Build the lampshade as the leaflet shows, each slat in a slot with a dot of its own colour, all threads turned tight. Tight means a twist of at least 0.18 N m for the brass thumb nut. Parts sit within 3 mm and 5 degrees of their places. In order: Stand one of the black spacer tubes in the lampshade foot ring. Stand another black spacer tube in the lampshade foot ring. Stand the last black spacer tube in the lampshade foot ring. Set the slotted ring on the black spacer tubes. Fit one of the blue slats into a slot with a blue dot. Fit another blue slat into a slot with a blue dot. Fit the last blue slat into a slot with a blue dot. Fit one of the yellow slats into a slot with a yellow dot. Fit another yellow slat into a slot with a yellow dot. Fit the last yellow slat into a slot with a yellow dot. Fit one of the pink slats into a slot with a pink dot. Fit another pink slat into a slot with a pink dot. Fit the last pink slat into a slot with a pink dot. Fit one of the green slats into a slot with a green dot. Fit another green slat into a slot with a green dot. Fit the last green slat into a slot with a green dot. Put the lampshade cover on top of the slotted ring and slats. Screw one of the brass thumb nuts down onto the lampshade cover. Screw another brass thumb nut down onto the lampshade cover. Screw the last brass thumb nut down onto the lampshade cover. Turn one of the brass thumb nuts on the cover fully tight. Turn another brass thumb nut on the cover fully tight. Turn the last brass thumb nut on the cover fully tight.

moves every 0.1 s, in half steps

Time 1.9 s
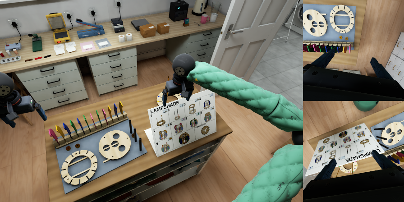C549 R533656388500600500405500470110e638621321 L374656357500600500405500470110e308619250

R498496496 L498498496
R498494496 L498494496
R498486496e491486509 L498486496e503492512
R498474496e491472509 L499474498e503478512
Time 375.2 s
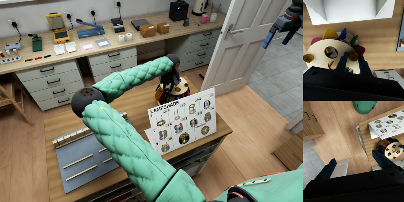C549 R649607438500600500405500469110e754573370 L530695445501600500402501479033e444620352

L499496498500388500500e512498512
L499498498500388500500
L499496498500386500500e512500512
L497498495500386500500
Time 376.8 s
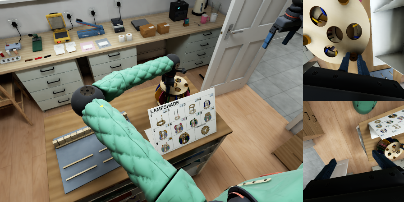C549 R649608438500600500405500469110e754573370 L530695445500600500490500401023e445618352

L499498498502614499500e509510509
L499498498502612499500
L499498498500612500500
L499498498500614500500e505516506
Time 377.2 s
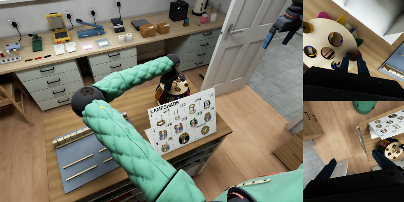C549 R649607438500600500405500469110e754574370 L530695445500600500421500439023e445619352

L500498496502614499500e509506509
L500498496502614499500
L500498496500614500500
L500498496500612500500e509514509
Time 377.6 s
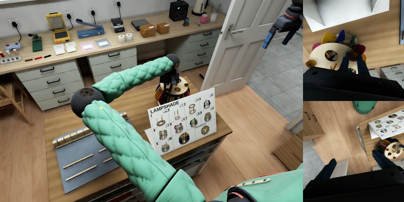C549 R649607438500600500405500469110e754574370 L530695445500600500401500515023e444620352

L501498497500612500500
L501498497500614500500e509510509
L499498498499612498500
L498498496500612500500e509510509
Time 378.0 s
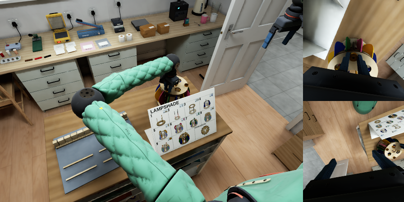C549 R649607438500600500405500469110e754573370 L530695445500600500442500582023e444621352

L498498496500612500500
L499498498500612500500e509510509
L499498498502614499500
Re489496510 L499498498502614499500e509508509
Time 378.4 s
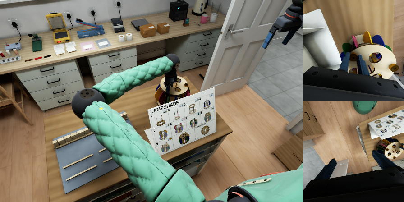C549 R649607438500600500405500469110e754573371 L530695445500600500518500598023e444622352

L498498496500614500500
L498498496502616499500e509510509
Re490502516 L498498496502612499500
L498498496500614500500e509510509
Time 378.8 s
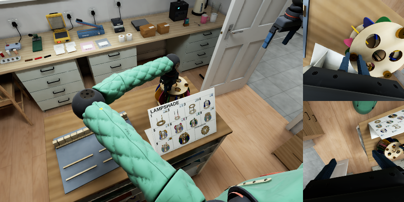C549 R649607438500600500405500469110e754573371 L530695445500600500583500555023e444622352

L499498498500614500500e508508507
L499498498501614497500
L499498498501612497500e509514509
L498498496500610500510
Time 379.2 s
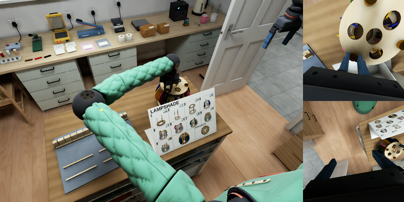C549 R649607438500600500405500469110e754574371 L530695445500600500597500478023e444623352

L498498496500578500500
hold
hold
L499496498502500499500
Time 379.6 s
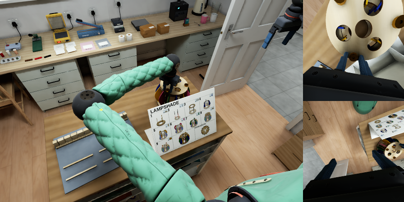C549 R649607438500600500405500469110e754574371 L530695445500600499584500446033e444623352

hold
hold
R489516501495510498496
R478536506488522497489
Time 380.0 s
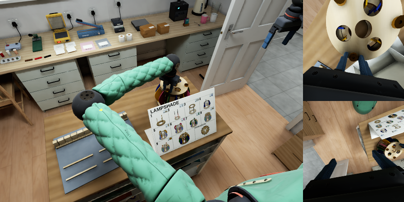C549 R648608438500600499404500472110e753574371 L530695445500600500584500446033e444623352

R464560512480534496500
R457572516474542497481e445488552
R452582516472548497500e442494555 Le510500511
R449582515471550500493e445504556
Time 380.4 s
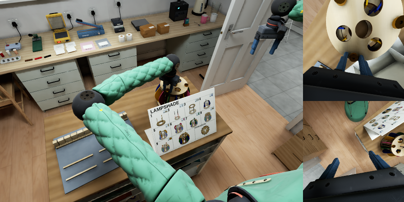C549 R640623442500598481400500500091e745572380 L530695445500600500584500446033e444623352

R449580515473548504500e449514557
R452580516472548506493e453522555
R448580517473548508500e459530554 L500496496
R445582519475550512492e461538553
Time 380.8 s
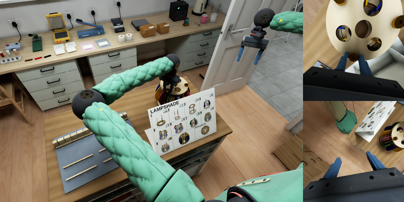C549 R630641446488592464406501534077e738576389 L530695445500600500584500446033e444622352

R443582520475550514500e467542548
R444582522474550516493e472548544
R447576522478548519500e480552538
R445578523481548520492e484560536
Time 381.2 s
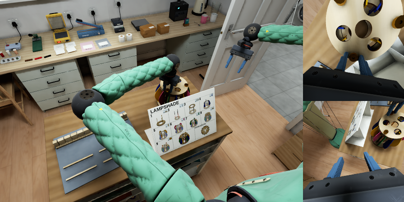C549 R618658451464583456423501564062e734584395 L530695445500600500584500446033e444622352

R445578523481548522500e485566535
R444578526482548524493e490568531
R445576530486550526500e493572528
R444578530488552527493e494576525
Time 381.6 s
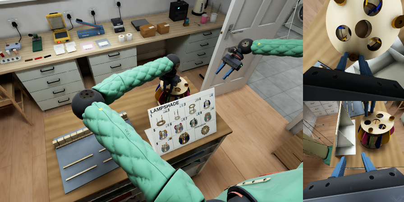C549 R607675457439569462449501586047e734596400 L530695445500600500584500446033e444622352

R446576531490550527500e497580521
R450574530493548528495e498584519
R457566526496542524500e495584518
R464566521498536521500e491580518
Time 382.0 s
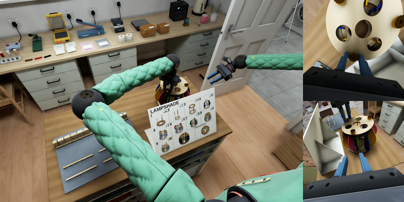C549 R597691464418555482479501598035e736611402 L530695445500600500584500446033e444622352

R466566511500522513500e476566524
R465564501e465560529
R455554494e454548534
R451538494e453536533
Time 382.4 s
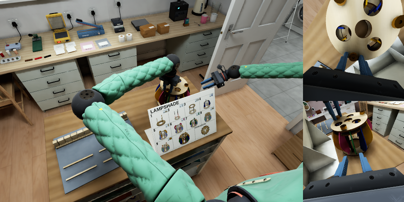C549 R590704465414550489488501599035e732621406 L530695445500600500584500446033e444622352

R456524491e456524529
R472512493
R487502495
R497498497
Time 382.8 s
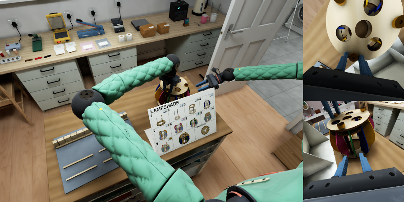C549 R584708464414550490488501599035e727623409 L530695445500600500584500446033e444622352

hold
hold
hold
hold
R497496497
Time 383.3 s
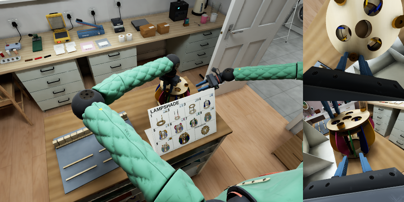C549 R583708465414550490488501599035e727623409 L530695445500600500584500446033e444622352

R494494496
hold
hold
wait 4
R480508496
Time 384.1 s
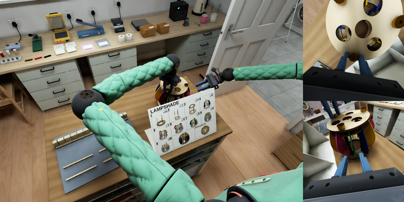C549 R583708464414550490488501599035e727623409 L530695445500600500584500446033e444622352

R464518494500500500496
R453524493
R454522495502500499489
R455524494
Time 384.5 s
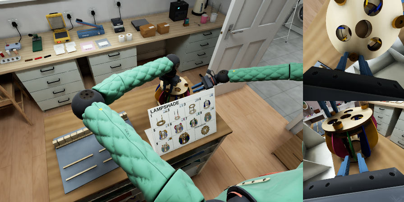C549 R575713464414550490488501599024e720626413 L530695445500600500584500446033e444622352

R459520492500500500496
R467514491
R475510494e467520515
R486504498e473512513
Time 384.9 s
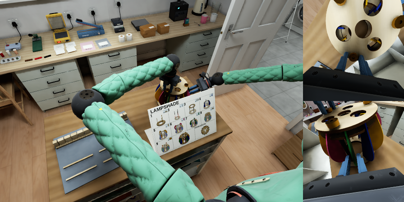C549 R568717463414550489488501599020e715629416 L530695445500600500584500446033e444622352

hold
hold
R498494496500500500480
hold
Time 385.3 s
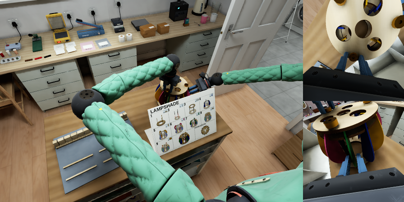C549 R567717463414550489488501599014e714629416 L530695445500600500584500446033e444622352

hold
R499496498
hold
hold
L498496496500456500500
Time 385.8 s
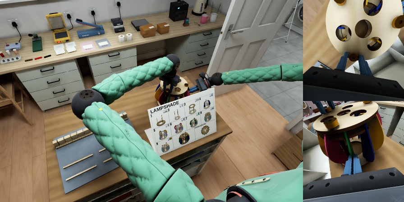C549 R567717463414550489488501599003e714629416 L530695445500600500584500446033e444622352

L498496496500412500500e509510509
L499498498500388500500e512504512
L499498498500386500500
L500498496500386500500e512506512
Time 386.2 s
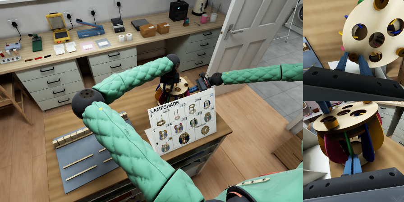C549 R567717463414550489488501599003e714629416 L530695445500600500599500513033e444622352

L498494496500388500500
L498496496500388500500e509508509
L498498496500390500500
L499496498500386500500e512502512
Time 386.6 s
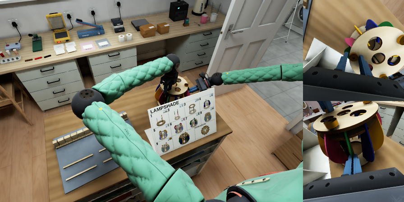C549 R567717463414550489488501599003e714629416 L530695445500600500561500579033e444622352

L499498498500386500500
L499496498500388500500e512502512
L498498496500386500500
L498498496500388500500
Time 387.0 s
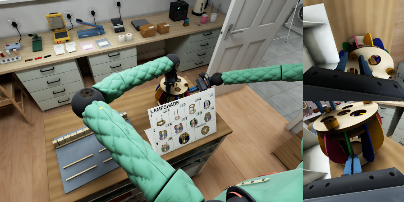C549 R567717463414550489488501599003e714629416 L530695445500600500485500599033e444621352

L498498496500386500500e509506509
L498498496500388500500
L501496497500386500500e512500512
L500498496499386498500
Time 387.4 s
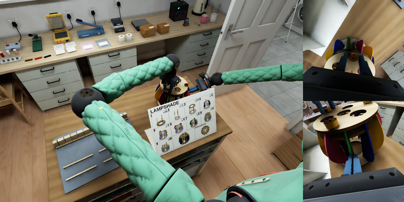C549 R567717463414550489488501599003e714629416 L530695445500600500418500557033e445620352

L499496498500388500500e509506509
L498498496500388500500
L499496498500386500500e512500512
L498498496500386500500
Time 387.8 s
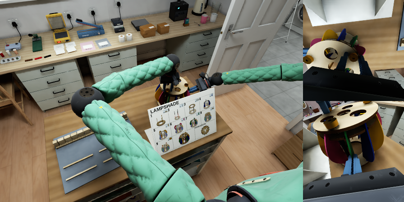C549 R567717463414550489488501599003e714629416 L530695445500600500402500481033e445619352

L499494498500388500500e512500512
L498496496500386500500
L499496498500386500500
L498500496500386500500e509508509
